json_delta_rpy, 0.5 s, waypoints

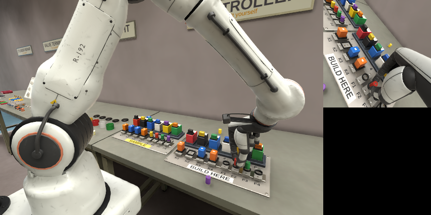R 477 -314 803, 2 1 -100, 89 46 2, 3, tips 21 47 176, 23 79 178, 9 64 89, -14 61 80, -31 59 72. Base. Camera -85 -353 1150, 82 51 -28, 52 -85 -4

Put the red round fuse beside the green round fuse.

{"arm": {"position": {"x": -0.2, "y": 0.2, "z": 0.4}, "grip": 0.09, "thumb": {"thumb_x": 0.2, "thumb_y": -7.2, "thumb_z": 0.2}, "index": {"index_x": -1.0, "index_y": 8.5, "index_z": -0.2}, "middle": {"middle_x": 0.0, "middle_y": -0.5, "middle_z": 2.9}, "ring": {"ring_x": -0.1, "ring_y": 0.2, "ring_z": 1.7}, "little": {"little_x": 0.8, "little_y": -1.0, "little_z": 1.5}}, "base": {"forward": -0.1, "left": 0.1, "turn_left": 0.0}}
